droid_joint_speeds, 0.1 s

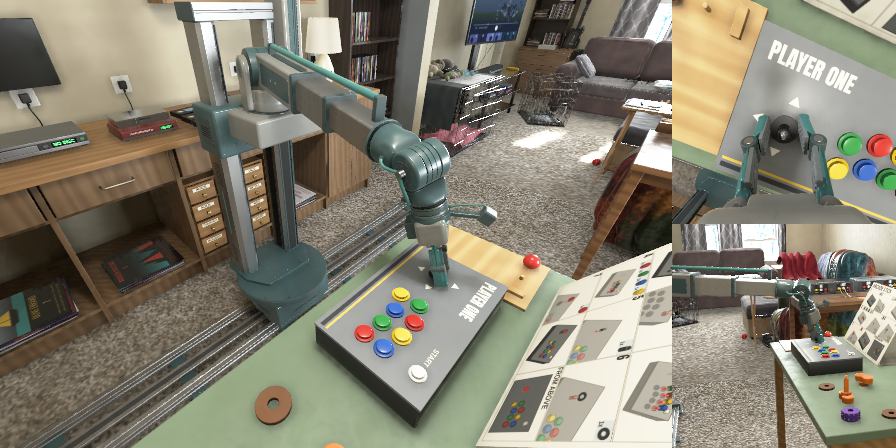R joints 17 86 143 143 13 -73 -44, 829 -187 76, 29 14 -95, 42 -91 0, 36. Torso joints 648. Base. Camera 1004 -672 513, -57 60 -57, 72 69 1

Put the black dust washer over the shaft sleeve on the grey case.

[0.00, 0.00, 0.000, 0.000, 0.00, 0.00, 0.00, 0.52, 0.000, 0.000, 0.000, 0.00]
